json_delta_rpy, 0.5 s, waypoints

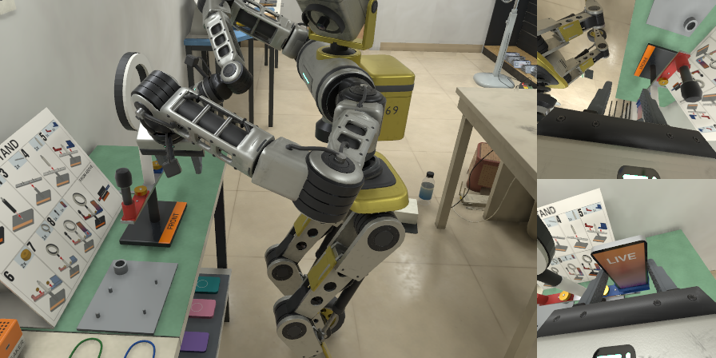R 454 -35 1030, 85 -13 -51, -15 -99 -1, 69. L 397 245 1047, -8 -49 -87, 99 -16 0, 50. Base. Camera 324 1006 1472, -11 -85 -52, -99 12 1

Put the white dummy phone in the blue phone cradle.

{"right": {"position": {"x": 0.1, "y": -0.1, "z": -12.7}, "grip": 0.54}, "left": {"position": {"x": 0.2, "y": -0.1, "z": -0.1}}}
